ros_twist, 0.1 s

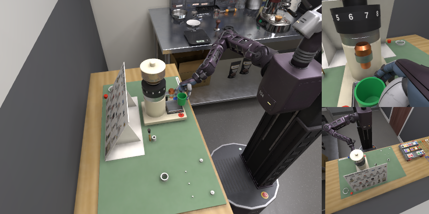R 444 -216 911, 35 61 -71, 86 -51 -1, 45, tips 12 11 104, 20 68 105, 5 68 105, -8 36 47, -18 35 43. Base. Camera 684 538 1665, -11 -68 -73, -98 18 -2

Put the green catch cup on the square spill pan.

twist: {linear: {x: 0.022, y: -0.001, z: -0.005}, angular: {x: -0.05, y: 0.04, z: 0.00}}
gripper: {position: 0.030}
thumb: {thumb_x: 0.000, thumb_y: 0.000, thumb_z: 0.000}
index: {index_x: 0.000, index_y: 0.000, index_z: 0.000}
middle: {middle_x: 0.000, middle_y: 0.000, middle_z: 0.000}
ring: {ring_x: 0.000, ring_y: 0.000, ring_z: 0.000}
little: {little_x: 0.000, little_y: 0.000, little_z: 0.000}
cmd_vel: {linear: {x: 0.000, y: 0.000}, angular: {z: 0.00}}
